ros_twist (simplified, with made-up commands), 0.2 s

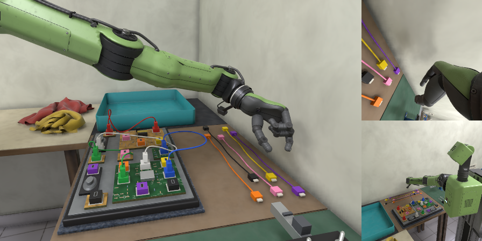R 140 -829 123, -80 -11 -59, 11 -99 4, 16, tips 15 25 125, 15 68 126, 6 43 74, -10 40 66. Base. Camera -386 -673 359, 94 12 -32, 12 -99 -1

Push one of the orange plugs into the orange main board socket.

twist: {linear: {x: 0.001, y: -0.004, z: -0.057}, angular: {x: 0.02, y: -0.01, z: 0.13}}
gripper: {position: 0.016}
thumb: {thumb_x: 0.000, thumb_y: 0.000, thumb_z: 0.000}
index: {index_x: 0.000, index_y: 0.000, index_z: 0.000}
middle: {middle_x: 0.000, middle_y: 0.000, middle_z: 0.000}
ring: {ring_x: 0.000, ring_y: 0.000, ring_z: 0.000}
cmd_vel: {linear: {x: 0.000, y: 0.000}, angular: {z: 0.00}}
